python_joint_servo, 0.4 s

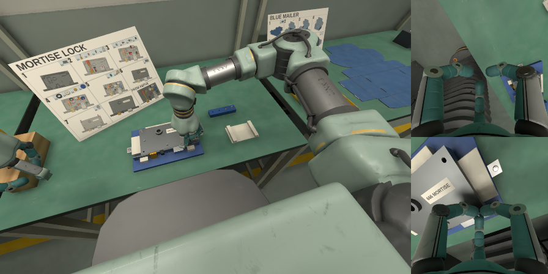R joints 91 22 -102 111 -122 93 31, 429 -55 42, 0 0 -100, -87 -50 -1, 5, tips 0 -10 132, 10 4 132, -9 5 132. L joints 98 71 -83 131 -121 122 21, 347 328 170, 0 0 -100, 100 4 0, 25, tips 0 21 132, 18 -10 133, -18 -10 133. Torso joints 313. Base. Camera 94 -19 537, 54 -17 -82, -29 -96 0
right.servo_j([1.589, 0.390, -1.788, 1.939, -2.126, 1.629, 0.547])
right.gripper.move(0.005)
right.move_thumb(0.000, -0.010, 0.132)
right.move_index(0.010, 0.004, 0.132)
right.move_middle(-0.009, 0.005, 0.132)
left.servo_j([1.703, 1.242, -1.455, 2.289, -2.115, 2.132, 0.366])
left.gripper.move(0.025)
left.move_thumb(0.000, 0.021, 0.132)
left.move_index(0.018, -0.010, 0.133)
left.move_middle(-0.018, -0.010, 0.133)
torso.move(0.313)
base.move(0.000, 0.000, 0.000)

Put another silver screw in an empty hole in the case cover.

right.servo_j([1.583, 0.389, -1.791, 1.934, -2.130, 1.624, 0.546])
right.gripper.move(0.000)
right.move_thumb(0.000, -0.008, 0.130)
right.move_index(0.006, 0.002, 0.129)
right.move_middle(-0.006, 0.002, 0.129)
left.move_middle(-0.017, -0.009, 0.133)
